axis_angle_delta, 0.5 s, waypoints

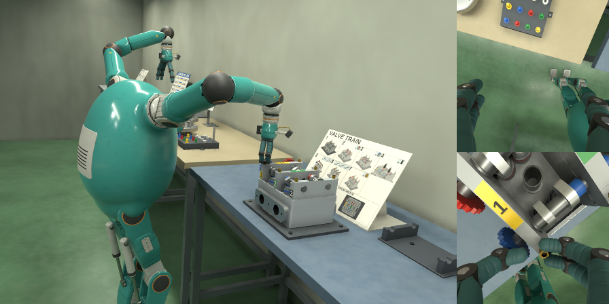R 295 -466 1033, 0 0 -100, -79 -62 0, 16, tips 0 -15 129, 12 15 131, -12 21 133. L 336 429 1256, 0 0 -100, 0 -100 0, 126, tips 0 75 145, 12 -74 147, -12 -74 147. Base. Camera -637 -1468 1400, 58 78 -24, 81 -59 7

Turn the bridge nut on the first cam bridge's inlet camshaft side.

right position: -2.3 -0.9 0.0; rotation: 0.49 -0.87 0.01 0.1; gripper: 1.4; thumb: 0.0 -0.1 0.0; index: 0.0 0.0 0.0; middle: 0.0 -0.6 -0.3
left position: 0.1 0.0 0.0; rotation: -0.40 0.91 0.00 0.1
base: 0.0 0.0 0.0
